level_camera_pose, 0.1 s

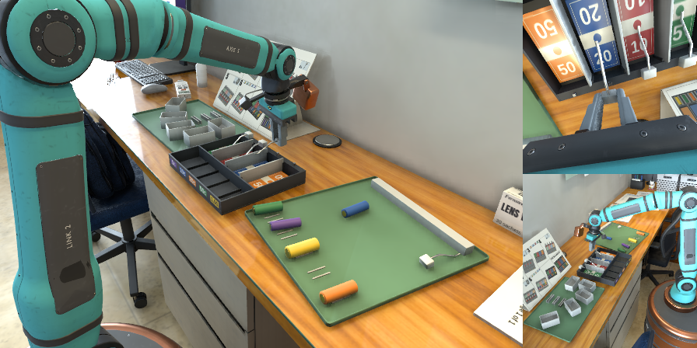R 49 466 999, 8 99 15, -53 -9 84, 23. Camera 561, 0 50 87, 100 0 0
R512617500508599515447491584023

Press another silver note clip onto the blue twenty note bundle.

R512621501507598517444490582000
